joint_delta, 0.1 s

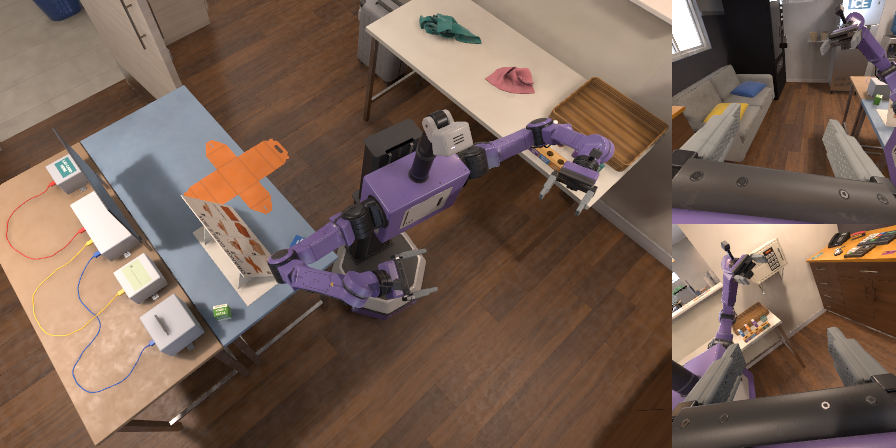R joints 126 87 98 110 138 82 -45, 370 -228 518, 18 96 -22, 93 -24 -27, 94. L joints 132 88 94 114 134 70 -63, 391 229 530, 37 -92 -17, -92 -32 -24, 94. Torso joints 695. Base. Camera 575 -638 1574, -38 23 -90, 50 87 1

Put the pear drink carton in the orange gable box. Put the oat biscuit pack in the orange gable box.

R496496497494499500495500 L497494497495500497498500 B508500487
